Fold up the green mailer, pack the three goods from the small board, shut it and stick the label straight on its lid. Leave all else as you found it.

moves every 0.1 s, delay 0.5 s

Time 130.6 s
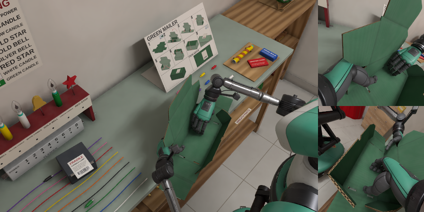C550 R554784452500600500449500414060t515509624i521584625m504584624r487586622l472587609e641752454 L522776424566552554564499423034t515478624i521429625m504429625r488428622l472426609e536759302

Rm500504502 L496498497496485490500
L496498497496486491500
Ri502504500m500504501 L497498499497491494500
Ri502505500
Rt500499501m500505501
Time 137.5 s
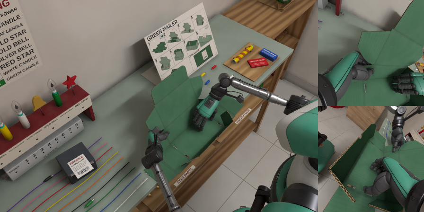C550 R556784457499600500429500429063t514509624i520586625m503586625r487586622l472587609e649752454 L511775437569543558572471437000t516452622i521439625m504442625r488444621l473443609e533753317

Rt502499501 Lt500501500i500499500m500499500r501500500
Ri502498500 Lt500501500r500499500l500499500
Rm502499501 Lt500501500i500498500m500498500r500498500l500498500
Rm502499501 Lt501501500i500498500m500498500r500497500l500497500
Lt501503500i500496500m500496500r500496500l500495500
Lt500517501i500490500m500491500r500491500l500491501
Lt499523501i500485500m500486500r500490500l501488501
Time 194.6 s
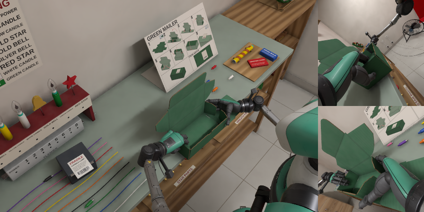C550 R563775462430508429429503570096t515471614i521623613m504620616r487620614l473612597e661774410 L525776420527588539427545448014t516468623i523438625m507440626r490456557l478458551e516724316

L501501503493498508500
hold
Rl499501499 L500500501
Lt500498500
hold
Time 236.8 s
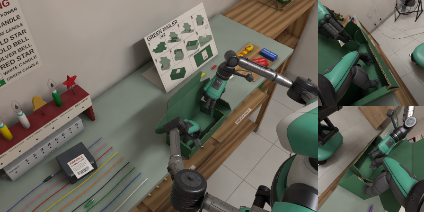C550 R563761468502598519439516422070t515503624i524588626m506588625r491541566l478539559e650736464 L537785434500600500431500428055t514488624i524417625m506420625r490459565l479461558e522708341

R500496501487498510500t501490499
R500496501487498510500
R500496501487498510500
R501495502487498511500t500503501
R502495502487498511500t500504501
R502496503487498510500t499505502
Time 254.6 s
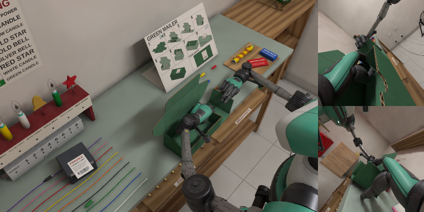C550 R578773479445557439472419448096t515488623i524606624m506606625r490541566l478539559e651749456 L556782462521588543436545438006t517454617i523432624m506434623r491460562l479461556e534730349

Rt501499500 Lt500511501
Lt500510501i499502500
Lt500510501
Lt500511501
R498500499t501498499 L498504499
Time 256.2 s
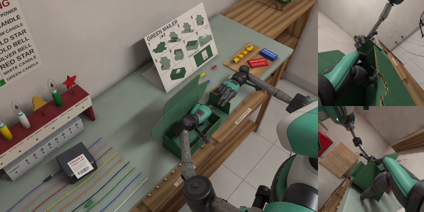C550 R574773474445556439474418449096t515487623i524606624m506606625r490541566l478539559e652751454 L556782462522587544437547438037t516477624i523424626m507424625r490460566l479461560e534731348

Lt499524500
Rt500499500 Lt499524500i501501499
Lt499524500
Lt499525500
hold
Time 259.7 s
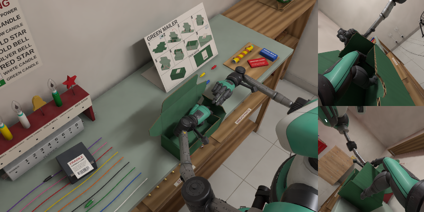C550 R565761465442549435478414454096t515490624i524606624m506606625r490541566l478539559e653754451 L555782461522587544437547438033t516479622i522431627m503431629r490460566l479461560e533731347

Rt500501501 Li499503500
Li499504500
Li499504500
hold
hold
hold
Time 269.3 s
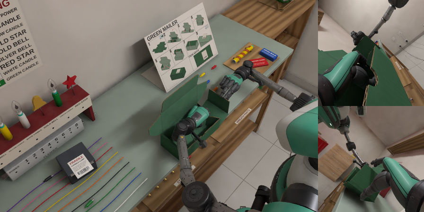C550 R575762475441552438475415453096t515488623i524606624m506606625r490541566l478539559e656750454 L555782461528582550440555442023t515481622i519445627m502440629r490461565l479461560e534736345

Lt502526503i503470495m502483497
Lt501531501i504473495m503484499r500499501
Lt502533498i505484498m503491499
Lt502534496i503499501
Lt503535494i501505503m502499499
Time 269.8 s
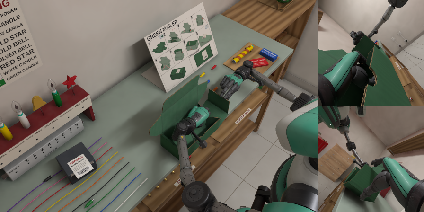C550 R576762475441552438475415453096t515488623i524606624m506606625r490541566l478539559e656750454 L555782461528582549440555442028t515480621i518440627m501435628r490461565l479461560e534735346

Lt504536493m501500500
Lt504538492i500503501
Lt504540490
Lt505542489
Lt505543488
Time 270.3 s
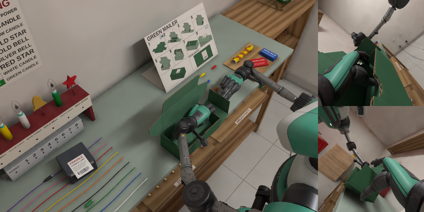C550 R576762475441552438475415453096t515488623i524606624m506606625r490541566l478539559e656750454 L556780462528582549439555442057t514486626i523412623m506417625r490460566l479461560e534735346

Lt506542487
L494516498t507539487
Lt508537488
Lt508535489
Lt509534489
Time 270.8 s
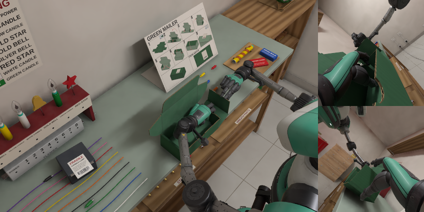C550 R576762475441552438475415453096t515488623i524606624m506606625r490541566l478539559e656750454 L556779462528582550439555443059t514492626i523417625m507417625r490460566l479461560e534734346

Lt509533489
Lt509533490
Lt509533490
Lt509532490
Lt510531490
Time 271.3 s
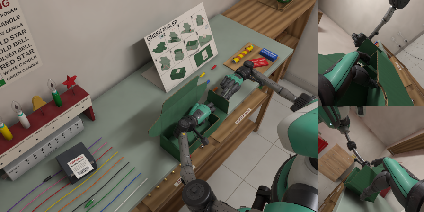C550 R576762475441552438476415453096t515488623i524606624m506606625r490541566l478539559e656750454 L556778462527583549439554442064t514496626i523417625m507417625r490460566l479461560e534734346

Lt510530491
Lt510529491
Lt510528492
Lt510527493
Lt511526494
Lt511524494
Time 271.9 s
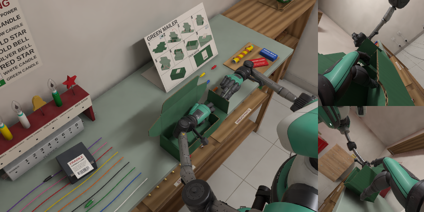C550 R576762475441552438476415453096t515488623i524606624m506606625r490541566l478539559e656750454 L556779462527583549439554442063t515495626i523417625m507417625r490460566l479461560e533734346

Lt511522495
hold
Lt512523495
Lt513524495
Lt510524495
Lt509523496
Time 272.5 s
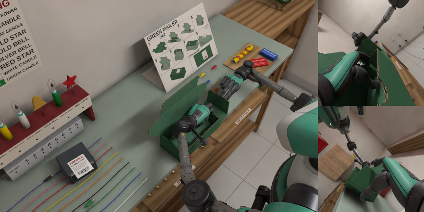C550 R576762475441552438475415453096t515488623i524606624m506606625r490541566l478539559e656750454 L555779462527583549439554442061t516493625i523417625m507417625r490460566l479461560e533734346

Lt506523496
Lt504523496
Lt503522496
Lt502522496
Lt504522496
Lt499520496
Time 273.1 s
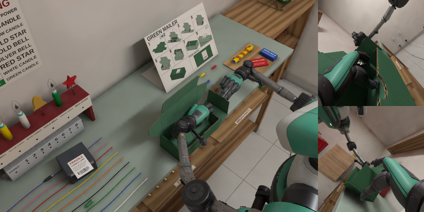C550 R576762475441552438475415453096t515488623i524606624m506606625r490541566l478539559e656750454 L555779462527583549439554442060t517492624i523417625m507417625r490460566l479461560e534734346

Lt502522496
Lt498522496
Lt503521497
Lt504521497
hold
hold
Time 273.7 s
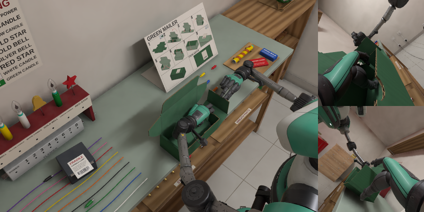C550 R576762475441552438475415453096t515488623i524606624m506606625r490541566l478539559e656750454 L555780461527583549439554442060t514492623i523417625m507417625r490460566l479461560e534734346

hold
Lt503522497
L499511499t504522497
Lt504521497
L499510499t504521497
L499502499t504522497
L500492499
L500483499t504520497
L500478498t499512497
L498475495498500500500t501496502
L495477490495500501500t501489504
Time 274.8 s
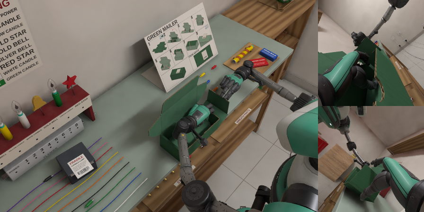C550 R576762475441552438475415453096t515488623i524606624m506606625r490541566l478539559e656750454 L555780462527583549439554442060t513493623i523417625m507417625r490460566l479461560e534734346

L487483481490500504500t502487504
L480490473485500505500t500490502
L476494468482500506500t497492500
L476497468482500506500t497494500
L475501469483500508500t498495500
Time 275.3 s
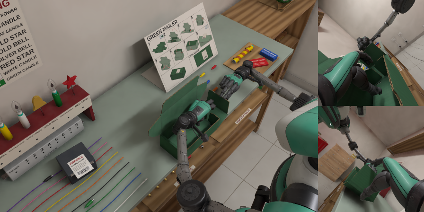C550 R575762475441552438475415453096t515488623i524606624m506606625r490541566l478539559e656750454 L555770460527584547439553441079t516511622i523417625m507417625r490460566l479461560e529730344

L474505469484500509500t500495500
L473509470485500511500t500495500
L474514472486500511500t500495500
L479522478489500509500t500496500
L485528485492500506500
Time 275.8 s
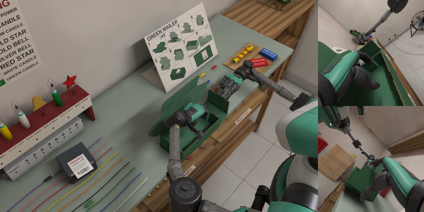C550 R575762475441552438475415453096t515488623i524606624m506606625r490541566l478539559e656750454 L542767444516596521435527429063t515496624i523417625m507417625r490460566l479461560e520711337

L492532492496500504500
L498531497
L500528500
L500522500
L500516499
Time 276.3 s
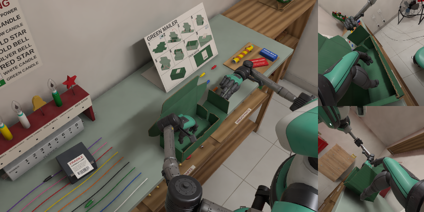C550 R575762475441552438475415453096t515488623i524606624m506606625r490541566l478539559e656750454 L531774431501600501433502426057t515490624i523417625m507417625r490460566l479461560e519704334

hold
Li500499501
Lt500498500
Li500498501m499498501
Lm499497501
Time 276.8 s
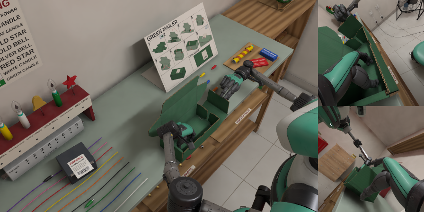C550 R576762475441552438476415453096t515488623i524606624m506606625r490541566l478539559e656750454 L530785430499600500433499426056t515490624i524418625m507419625r490460566l479461560e520710336

Lt499497501
Li500497501
Lt499496501m500497501
Lm500497501
L499516499
Li500497501m500497501
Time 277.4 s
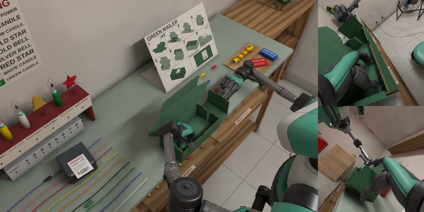C550 R576762475441552438475415453096t515488623i524606624m506606625r490541566l478539559e656750454 L530785430500600500433500426056t515490624i524419625m506419625r490460566l479461560e520710336

hold
Lt499496500i500496501
Lm500497501
Li500496500
hold
Li500496500
Lt499496499
hold
Lt498496499i499496500
hold
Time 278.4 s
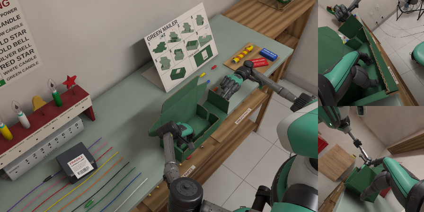C550 R576762475441552438475415453096t515488623i524606624m506606625r490541566l478539559e656750454 L530785430500600500433500425056t515489625i524418626m506417625r490460566l479461560e520710336

Li499495500
hold
hold
hold
Lt498495501
Lm501498501
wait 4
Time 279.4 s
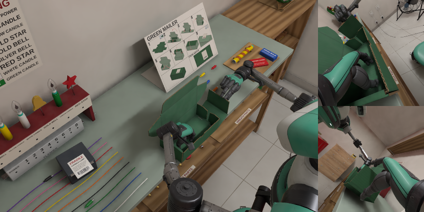C550 R576762475441552438475415453096t515488623i524606624m506606625r490541566l478539559e656750454 L530785430500600501433500426056t515489624i524418625m506417625r490460566l479461560e520710336

Li500496500
hold
hold
Li500497500
Lt497495499
Lm500499501
hold
Li500497501
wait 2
Li500497501
Lt497495500
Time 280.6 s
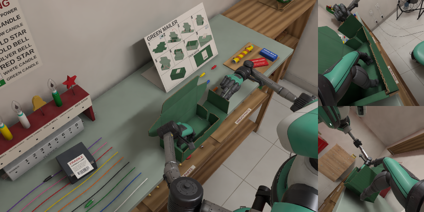C550 R576762475441552438475415453096t515488623i524606624m506606625r490541566l478539559e656750454 L529785430499600500433499425057t516489624i524417625m507417625r490460566l479461560e520710336

hold
Li500497500m500499501
hold
hold
Li500498500
hold
Lt497495501
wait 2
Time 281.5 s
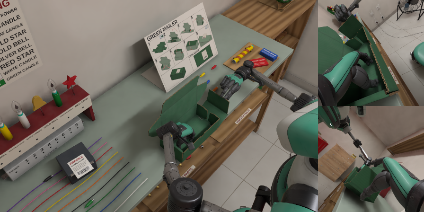C550 R576762475441552438475415453096t515488623i524606624m506606625r490541566l478539559e656750454 L530785430500600501433500425056t515489624i524417626m506418625r490460566l479461560e520710336

hold
Lt498495500
hold
hold
R492508494498501500500 Lt498496499
R486515486497501501500
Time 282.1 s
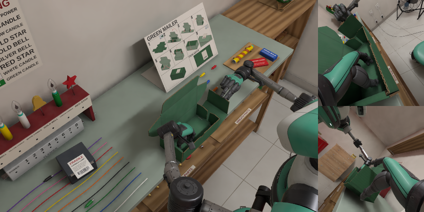C550 R576762475441552438476415453096t515488623i524606624m506606625r490541566l478539559e656750454 L530785430499600500433499425056t515488625i524418625m506418625r490460566l479461560e520710336

R483515481
R483509483499501501500 Lm499498502
R484501485500501501500
R487494487500500501500
R489489488500500502500 Li501498501
R489488490
R487489490499500501500e501500499
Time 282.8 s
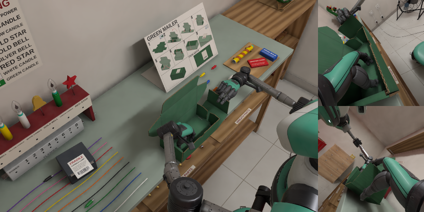C550 R571766469440550437476414455096t515488623i524606624m506606625r490541566l478539559e655754451 L530785430499600500433500425056t515489624i524418625m506418625r490460566l479461560e520710336

R486490489 Lm500497501
R485492488 Li501497500
R486494489t499502501
R490497493 Lt499495500
Rt499504501
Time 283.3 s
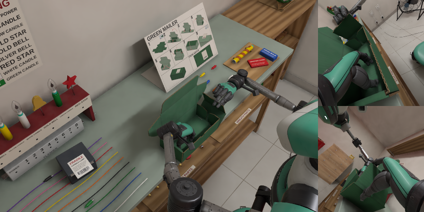C550 R565761462438548438478414455096t515487622i524606624m506606625r490541566l478539559e656756448 L530785430500600501433500425056t515489624i523418626m506418626r490460566l479461560e520710336

hold
Lm499497501
Rt500503501
Rt500503501
hold
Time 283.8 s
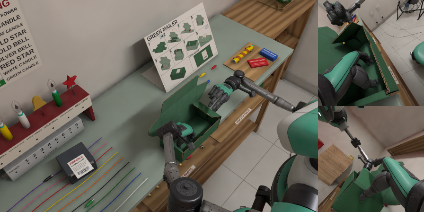C550 R560758456439548437478413455096t515486622i524606624m506606625r490541566l478539559e655757448 L530785430500600501433500425056t515489624i524418625m507418625r490460566l479461560e520710336

hold
hold
Rt501503501
hold
Li501498500
hold
Lt499496500
Lt499496501
hold
Li500499501
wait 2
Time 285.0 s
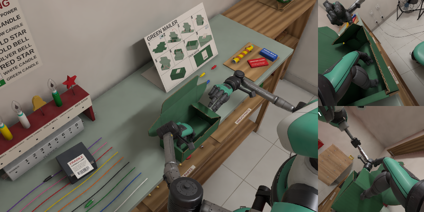C550 R560758456438548437478413455096t515488623i524606624m506606625r490541566l478539559e655757447 L530785430499600500433500425056t515489624i524417625m506418625r490460566l479461560e520710336

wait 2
Rt500502500
Lt499496499
hold
Rt500501500 Lt499497499m500498501
Li500499500
Rt500502500
Rt500503500
hold
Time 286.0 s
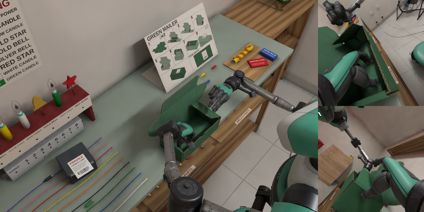C550 R560758456438548437478413455096t515489623i524606624m506606625r490541566l478539559e655757447 L530785430499600500433500425056t515488625i524418626m506417625r490460566l479461560e520710336

Rt500503501 Li500498500
hold
hold
hold
hold
Lt499495501
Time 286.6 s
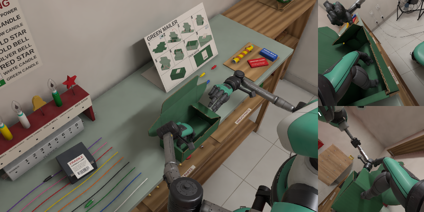C550 R560758456438548437478413455096t515490622i524606624m506606625r490541566l478539559e655757447 L530785430500600501433500425056t515489624i524418625m506418625r490460566l479461560e520710336

hold
hold
Rt501501500
hold
hold
